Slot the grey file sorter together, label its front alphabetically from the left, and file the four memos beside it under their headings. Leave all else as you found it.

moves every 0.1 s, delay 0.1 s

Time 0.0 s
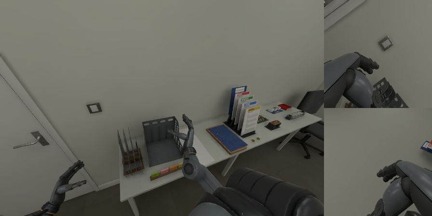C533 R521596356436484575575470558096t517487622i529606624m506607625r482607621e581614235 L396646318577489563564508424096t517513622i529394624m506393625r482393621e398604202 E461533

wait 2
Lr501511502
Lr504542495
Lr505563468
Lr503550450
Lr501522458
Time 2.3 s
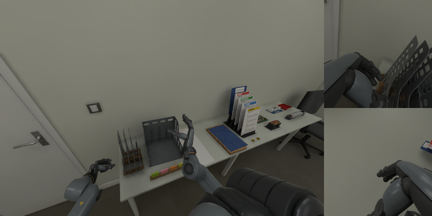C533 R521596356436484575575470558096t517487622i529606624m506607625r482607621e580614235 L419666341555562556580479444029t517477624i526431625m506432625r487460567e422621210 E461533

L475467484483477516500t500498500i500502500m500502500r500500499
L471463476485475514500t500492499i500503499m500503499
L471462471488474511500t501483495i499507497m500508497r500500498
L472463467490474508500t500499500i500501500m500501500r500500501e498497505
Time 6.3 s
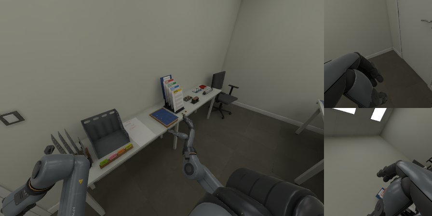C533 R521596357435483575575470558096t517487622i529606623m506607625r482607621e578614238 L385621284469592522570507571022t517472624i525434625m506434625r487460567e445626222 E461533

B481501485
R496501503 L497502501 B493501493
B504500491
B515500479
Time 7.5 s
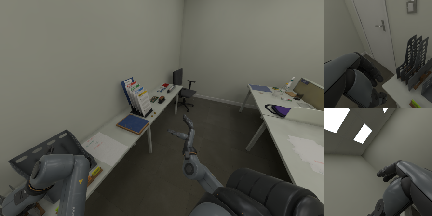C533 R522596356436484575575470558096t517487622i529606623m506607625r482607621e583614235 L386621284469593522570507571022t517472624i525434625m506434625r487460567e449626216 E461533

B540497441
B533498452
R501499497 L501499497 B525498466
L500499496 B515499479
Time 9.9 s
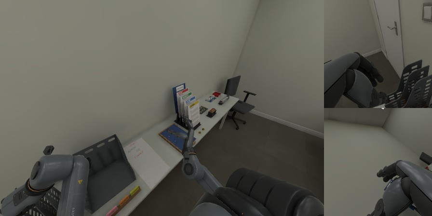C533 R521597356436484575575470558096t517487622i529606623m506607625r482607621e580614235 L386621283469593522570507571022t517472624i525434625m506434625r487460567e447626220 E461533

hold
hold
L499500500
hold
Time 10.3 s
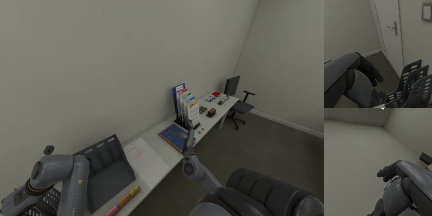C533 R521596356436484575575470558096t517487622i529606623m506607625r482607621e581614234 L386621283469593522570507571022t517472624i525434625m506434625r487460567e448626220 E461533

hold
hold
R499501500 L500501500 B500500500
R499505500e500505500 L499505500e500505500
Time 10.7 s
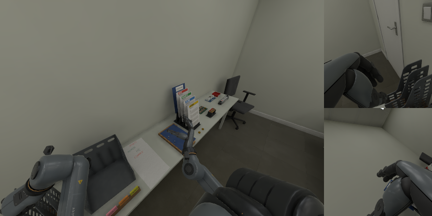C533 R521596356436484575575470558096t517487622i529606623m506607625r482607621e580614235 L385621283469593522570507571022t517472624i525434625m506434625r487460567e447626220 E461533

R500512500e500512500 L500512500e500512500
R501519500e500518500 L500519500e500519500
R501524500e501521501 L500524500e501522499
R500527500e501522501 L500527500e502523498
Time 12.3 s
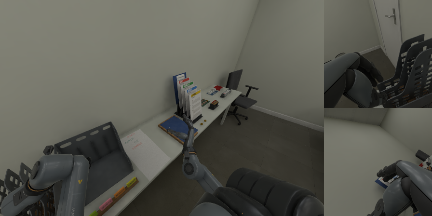C533 R521596356436484575575470558096t517487622i529606623m506607625r482607621e581614235 L386621283469593522570507571022t517472624i525434625m506434625r487460567e447626220 E461533

R500501499
hold
E501501
E516506
E544517
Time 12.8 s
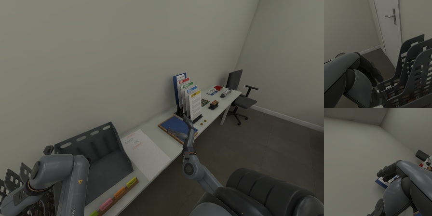C533 R521596356436484575575470558096t517487622i529606623m506607625r482607621e581614235 L386621283469593522570507571022t517472624i525434625m506434625r487460567e447626220 E461533

E578529
E605539
E616543
E608541
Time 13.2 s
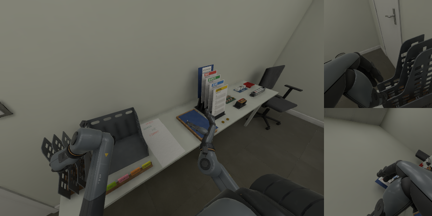C539 R555594347457484589588470537096t517487622i529606623m506607625r482607621e581611214 L405619312476593529586507550022t517472624i525434625m506434625r487460567e448623235 E477539

E582531
hold
hold
hold
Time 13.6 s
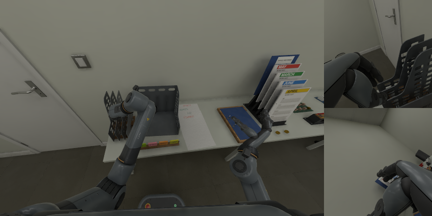C548 R598590319495484599595470500096t517487622i529606623m506607625r482607621e571608186 L446615344489593536599507513022t517472624i525434625m506434625r487460567e456619257 E499547

hold
hold
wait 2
L500509503e494501500
L500519508e487501501
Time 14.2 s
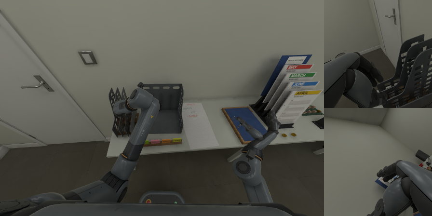C548 R600590317497484599595470498096t517487622i529606623m506607625r482607621e570608185 L449615346490593536599507510022t517472624i525434625m506434625r487460567e457619258 E501548

L499530512e486501501
L499538515500499500500e487501502
L499542517e491500502
L500540517e497499502
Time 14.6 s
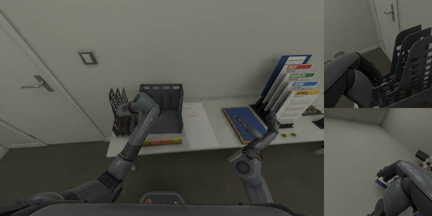C548 R600590317497484599595470498096t517487622i529606623m506607625r482607621e570608185 L449627351489593536599507511022t517472624i525434625m506434625r487460567e451620258 E501548

L500532513500499499500e500499502
L500523509
L500512505
hold
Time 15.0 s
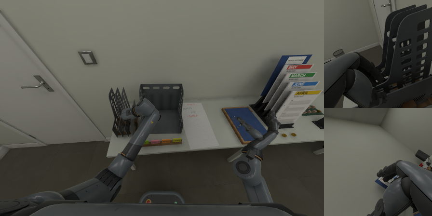C548 R600590317497484599595470498096t517487622i529606623m506607625r482607621e570608185 L448641357489593536599506513022t517472624i525434625m506434625r487460567e451619260 E501548

hold
hold
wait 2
L499500500
hold
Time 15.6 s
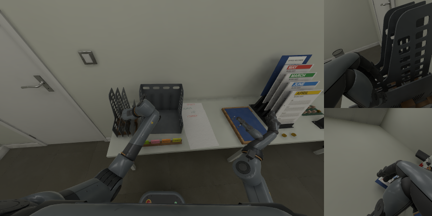C548 R600590317497484599595470498096t517487622i529606623m506607625r482607621e570608185 L448642357490593536599506512022t517472624i525434625m506434625r487460567e451619260 E501548

L499500499
hold
hold
hold
L498512510500501500500t500494500i499506500m500506500
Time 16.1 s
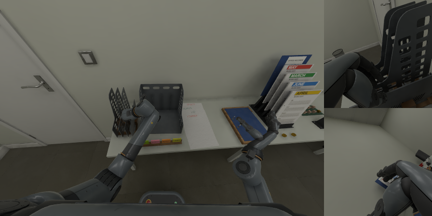C548 R600590317497484599595470498096t517487622i529606623m506607625r482607621e570608185 L448642357490593536599506512022t517472624i525434625m506434625r487460567e451619260 E501548

L496523518500502500500
L496524516i499506500m500506500
L497518510t500495500i499506500m500506500
L499512505t500496500i499506500m500506500
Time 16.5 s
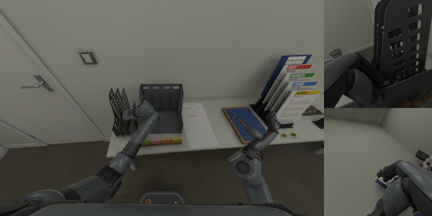C548 R600590317497484599595470498096t517487622i529606623m506607625r482607621e570608185 L447649362490593536599506511011t517467624i525440625m506439625r487460567e450618262 E501548

L500506502t500495500i499507500m500506500
L500502501t500495500m500506500
Lt500497499i500503499m500502499
Lt502486495i499508496m500506496r500500498
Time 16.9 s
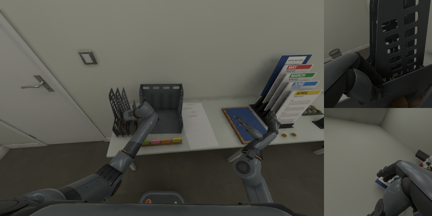C548 R600590317497484599595470498096t517487622i529606623m506607625r482607621e569608185 L447653364490593536599506511000t517463624i524446626m506446626r487460567e450618263 E501548

Lt503474488i499513493m500511492r500500497
Lt504469485i499516492m500514492r500500497
Lt504471485m500513492r500500497
L499496499t505471485i499517492m500514492r500500497
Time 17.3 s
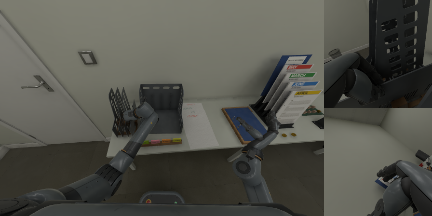C548 R600590317497484599595470498096t517487622i529606623m506607625r482607621e569608185 L447653364490593536599506511000t516461623i524447624m506447624r487460564e450618263 E501548

L499491500r500500497
L499483500i499517493r500500497
L500476500
L500472499t505471486r500499497
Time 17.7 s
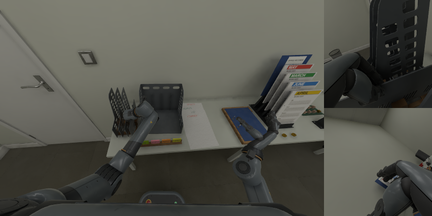C548 R600590317497484599595470498096t517487622i529606623m506607625r482607621e570608184 L446650363490593536599506510000t516461623i524447625m506447624r487460560e450618263 E501548

L500470496501501500500
L499475481503503500500
L498482464506506501500i499517492r500499499e485515462
L499487451508505501500e483516449
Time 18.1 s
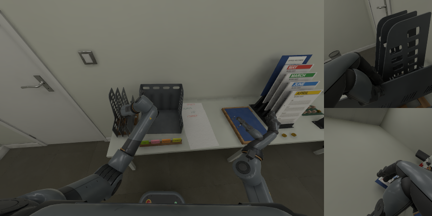C548 R600590317497484599595470498096t517487622i529606623m506607625r482607621e569608184 L446638360491592538599506509000t516461623i524447625m506447624r487459558e450619261 E501548

L499489445508503500500e485513444
L499491444507504500500e485508441
L498491445506506500500e481503439
L499489448504511500500e475497440
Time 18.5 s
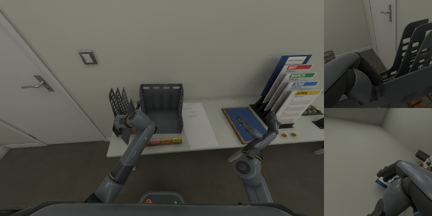C548 R600590317497484599595470498096t517487622i529606623m506607625r482607621e570608185 L446633339494587549600506502000t516461623i524448625m506448624r487458557e443624238 E501548

L501487455503516500500e471491445
L506486472501520500500e472489462
L512487490499523501500e475491482
L516488504498525501500e479494499
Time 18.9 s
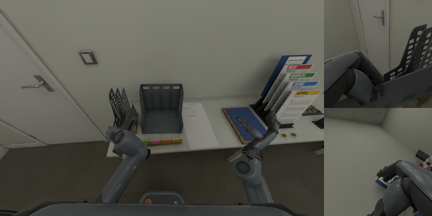C548 R600590317497483599595470498096t517487622i529606623m506607625r482607621e570608185 L447627321505585553598506480000t516461623i524448625m506448624r487458557e432621216 E501548

L518489511497525501500e481497508
L520489514497525502500e484498515
L521489515498525502500e486498519
L524491517498525502500e487499524
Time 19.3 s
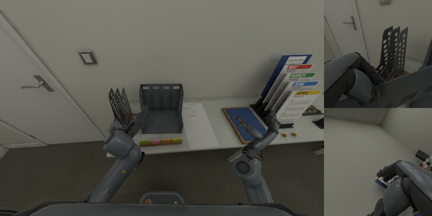C548 R600590317497484599595470498096t517487622i529606623m506607625r482607621e570608185 L456623324522587544584507446000t516461623i524448625m506448624r487458557e423620218 E501548

L527493519498525502500e489499529
L530494522498525502500e492499533
L532495524498524503500e495498537
L535496526499524503500e497497541
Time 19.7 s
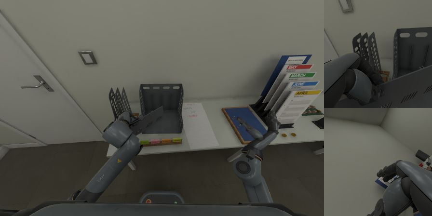C548 R600590317497484599595470498096t517487622i529606623m506607625r482607621e570608185 L467620332533589531558507419000t516461623i524448625m506448624r487458557e419619231 E501548

L536498526499525503500
L537498527499525503500
L536499526499524502500
L528505521499518501500
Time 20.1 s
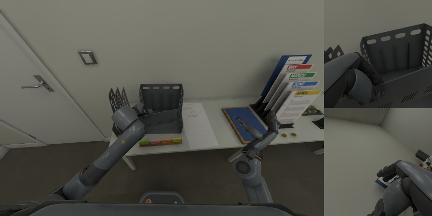C548 R600590317497484599595470498096t517487622i529606623m506607625r482607621e570608185 L483619342536592516524507403000t516461623i524448625m506448624r487458557e418617249 E501548

L518511514499511501500t506471486m500513493r500499499
L509511508500505500500
L504508503500502499500
L501504501
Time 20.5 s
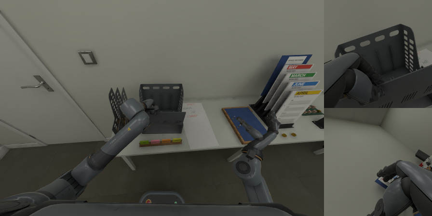C548 R600590317497484599595470498096t517487622i529606623m506607625r482607621e569608185 L492622349537593508505506400000t517461623i524448625m506448624r486457556e420615258 E501548

hold
L500500500501500500500
hold
hold
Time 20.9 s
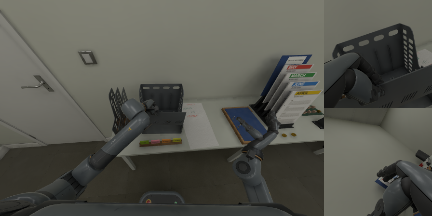C548 R600590317497484599595470498096t517487622i529606623m506607625r482607621e570608185 L492623349537592508504506400000t517461623i524448625m506448624r486457556e420615257 E501548

L500499500
hold
hold
L500502500501500499500
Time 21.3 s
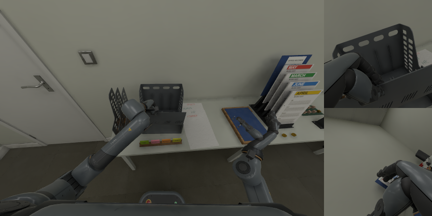C548 R600590317497484599595470498096t517487622i529606623m506607625r482607621e570608185 L492623349537592508504507400000t517461623i524448625m506448624r486457556e420615257 E501548

L499505500502500498500
L498507500502500498500
L498506500502501498500
hold
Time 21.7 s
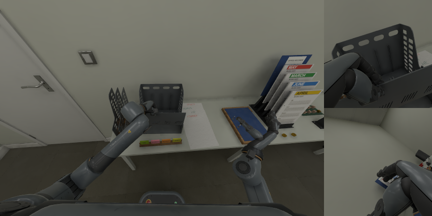C548 R600590317497484599595470498096t517487622i529606623m506607625r482607621e570608185 L492625349539591510504509400000t517461623i524448625m506448624r486457556e419616255 E501548

L500501500501500499500
hold
hold
L500499500
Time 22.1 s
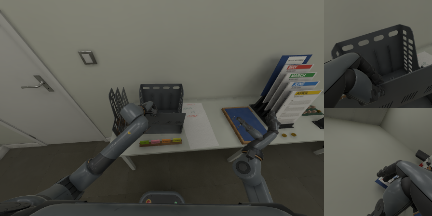C548 R600590317497484599595470498096t517487622i529606623m506607625r482607621e570608185 L492626349540591511504510401000t517461623i524448625m506448624r486457556e419616253 E501548

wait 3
L500501500
L500503500
L500505500501500500500i499518492m500512494
L500506500
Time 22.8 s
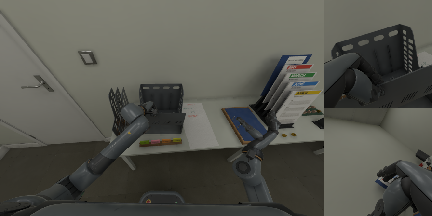C548 R600590317497484599595470498096t517487622i529606623m506607625r482607621e570608185 L492626349540591511504510401000t517461623i524448625m506448624r486457556e419616253 E501548

L500506499
L499505500
L499504500
L500503500
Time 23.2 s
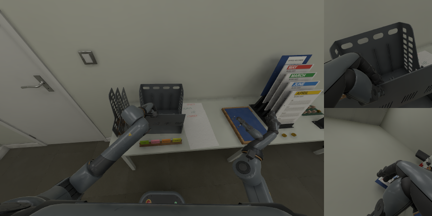C548 R600590317497484599595470498096t517487622i529606623m506607625r482607621e570608185 L492629349540591512504511401000t517461623i524448625m506448624r486457556e419617252 E501548

hold
hold
hold
L500507499500500501500
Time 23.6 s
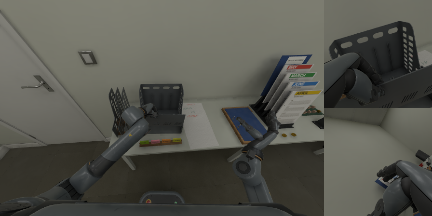C548 R600590317497484599595470498096t517487622i529606623m506607625r482607621e570608185 L492630349540591512504511401000t517461623i524448625m506448624r486457556e419617252 E501548

L500516499
L500527499
L501533500e501503491
L501535500e501502492
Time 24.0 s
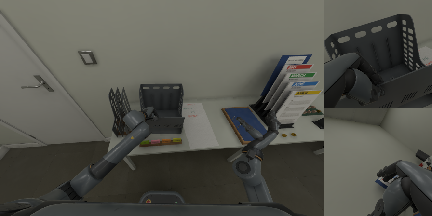C548 R600590317497484599595470498096t517487622i529606623m506607625r482607621e570608185 L492638349539591512504511401000t517461623i524448625m506448624r486457556e419618250 E501548

L500533500
L500527499
L500520499
L500514500
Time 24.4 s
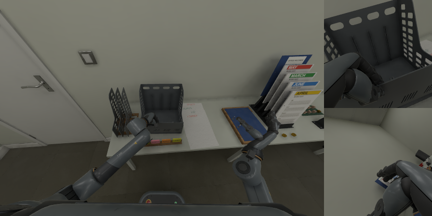C548 R600590317497484599595470498096t517487622i529606623m506607625r482607621e570608185 L492651349540591512504511401000t517461623i524448625m506448624r486457556e421619246 E501548

L500509500
L500504500
hold
hold
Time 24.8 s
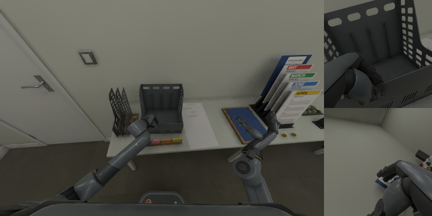C548 R600590317497484599595470498096t517487622i529606623m506607625r482607621e570608185 L492654349540591512504511401000t517461623i524448625m506448624r486457556e421619246 E501548

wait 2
L499501500t502485494i499510496m500506497
L499500500t499500500i500501500m500501500
Lt500501500i500499500m500499500
Lt500501500i500498500m500498500
L499500499t500501500i500497500m500498500
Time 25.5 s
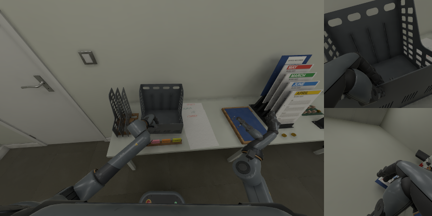C548 R600590317497484599595470498096t517487622i529606623m506607625r482607621e570608185 L492654349540591512504511401000t516463623i524446626m506447625r486457556e421619246 E501548

L498497499t500502500m500497500
L494485498t500508500i501491499m500491500r500502504
L488473498501501501500t500509500i501490499m500490500r500501505
L482466499503507504500t500506500m500492500r500501505
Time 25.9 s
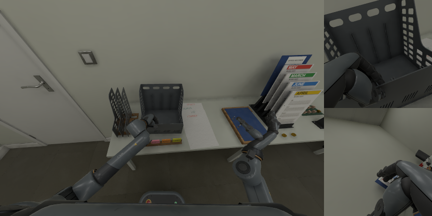C548 R600590317497484599595470498096t517487622i529606623m506607625r482607621e570608185 L490652349540591512504511401008t517466623i524442625m506442625r486457557e420619245 E501548

L478464502506514507500r500501506
L476465505507520509500
L476467506508522510500r500501504e454462521
L476468506509523511500e456457519
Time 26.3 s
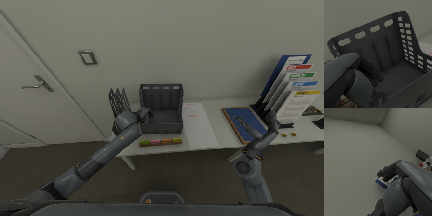C548 R600590317497484599595470498096t517487622i529606623m506607625r482607621e570608185 L482637349533594512485518403022t517472623i525434625m506434625r487459564e406611250 E501548

L476468506509523511500
L477468506509523511500
L477469506509523511500
L475470506509523511500
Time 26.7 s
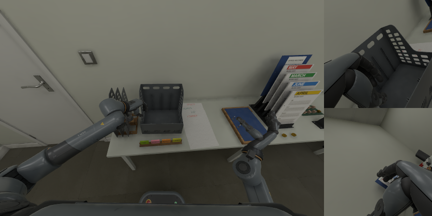C548 R600590317497484599595470498096t517487622i529606623m506607625r482607621e570608185 L471623352522596516450525417022t517472623i525434625m506434625r487460566e389591257 E501548

L475470507508523511500
L474473509508523511500
L472476512509523511500
L470481517509523511500
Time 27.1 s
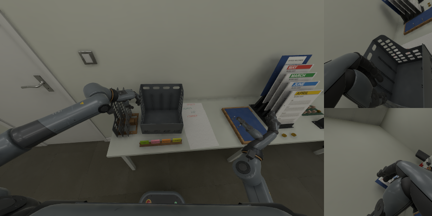C548 R600590317497484599595470498096t517487622i529606623m506607625r482607621e570608185 L460611356512597523421523443022t517472623i525434625m506434625r487460566e381570261 E501548

L467486523508523511500
L463495531509524511500
L462502535509523511500
L470504529506517508500
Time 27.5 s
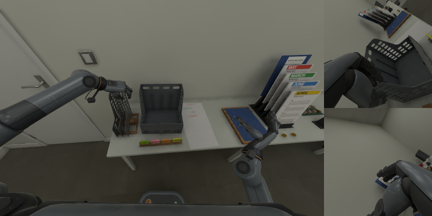C548 R600590317497484599595470498096t517487622i529606623m506607625r482607621e570608185 L445604366505594533404514476022t517472623i525434625m506434625r487460566e382565266 E501548

L481503519504510505500
L492502508502505503500
L498500501
hold
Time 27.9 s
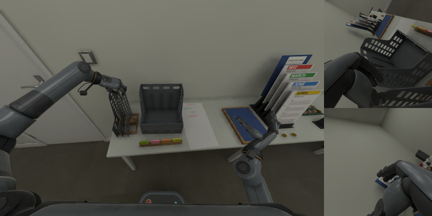C548 R600590317497484599595470498096t517487622i529606623m506607625r482607621e570608185 L436606375504592538400507494022t517472623i525434625m506434625r487460566e386567273 E501548

hold
L500513506t500498500i500503500m500503500
L500525512t500496500i500505500m500505500
L501525512t500496500m500505500
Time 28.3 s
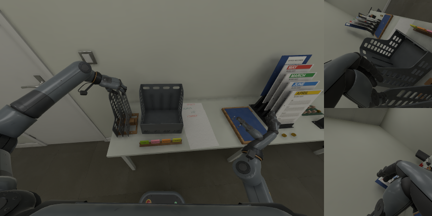C548 R600590317497484599595470498096t517487622i529606623m506607625r482607621e570608185 L436607376504592538400507494021t517472623i525435625m506435625r487460566e387568274 E501548

L501518509t500496500i500505500m500505500
L501511504t500496500i500505500m500505500
L500505502t500496500i500505500m500505500
L500502500t500496500i499505500m500505500
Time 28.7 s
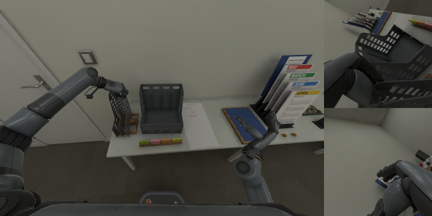C548 R600590317497484599595470498096t517487622i529606623m506607625r482607621e570608185 L436616379504592538400507494009t517467623i525441625m506441625r487460566e390572277 E501548

Lt500496500i499505500m500505500
Lt500496500i500505500m500505500
Lt500499500i500501500m500501500
L500500500t502488495i500506497m500505496r500500499
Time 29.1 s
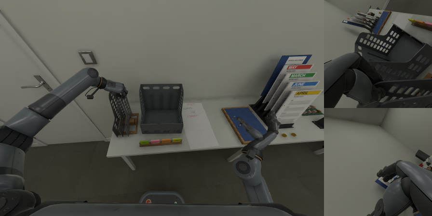C548 R600590317497484599595470498096t517487622i529606623m506607625r482607621e570608185 L436617380504592538400507494001t517463624i524446625m506447625r487460566e390572277 E501548

L500500500t503476489i499511494m500510493r500500497
L500496500t504470485i499515492m500514491
L500491500t504472486i499515493r500500497
L500483500r500500497
